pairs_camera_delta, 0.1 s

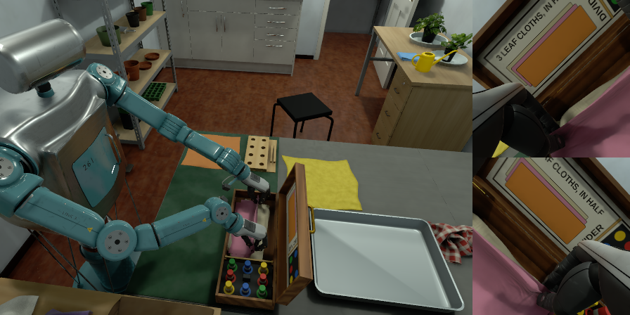R 65 295 990, 8 76 65, 99 2 -15, 1, tips 14 32 124, 19 46 124, 4 50 124. L 89 169 1135, 8 76 65, -99 -3 15, 1, tips 14 -34 124, 17 -49 125, 4 -50 124. Base. Camera 927, 0 -75 -66

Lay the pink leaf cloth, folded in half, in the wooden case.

R: position x=+9 y=+7 z=+4 rotation rx=-0.2 ry=+0.6 rz=-0.6 grip=-1 thumb thumb_x=+3 thumb_y=+14 thumb_z=-5 index index_x=+0 index_y=-10 index_z=-4 middle middle_x=+0 middle_y=-2 middle_z=-1 | L: position x=+8 y=+7 z=+4 rotation rx=-0.1 ry=+0.6 rz=-0.6 grip=-1 thumb thumb_x=+3 thumb_y=-16 thumb_z=-5 index index_x=+2 index_y=+12 index_z=-5 middle middle_x=+0 middle_y=+3 middle_z=-1 | base forward=+0 left=+0 turn_left=+0.0
